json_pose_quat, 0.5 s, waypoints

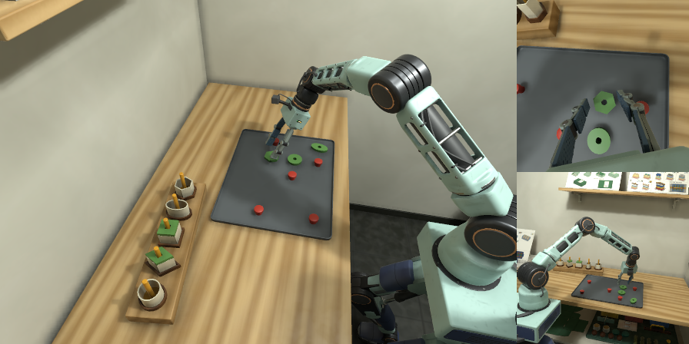R 560 -376 879, 41 18 -89, 39 -92 -1, 64. Base. Camera 454 461 1606, 13 -69 -71, -98 -20 1
{"arm": {"position": [0.560, -0.376, 0.879], "rotation": [0.050, -0.954, -0.190, -0.226], "gripper": 0.064}, "base": [0.000, 0.000, 0.000]}

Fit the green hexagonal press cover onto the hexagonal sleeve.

{"arm": {"position": [0.559, -0.376, 0.857]}}
